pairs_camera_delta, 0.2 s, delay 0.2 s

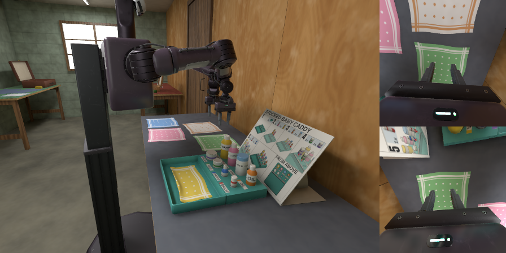R 199 -21 1112, -1 95 32, -98 6 -21, 39. L 157 -82 1294, -1 95 32, 98 -6 21, 40. Base. Camera 493, 1 -95 -32

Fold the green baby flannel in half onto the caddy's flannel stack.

R: position x=-1 y=+50 z=+16 | L: position x=-1 y=+50 z=+17 | base forward=+0 left=+0 turn_left=+0.0
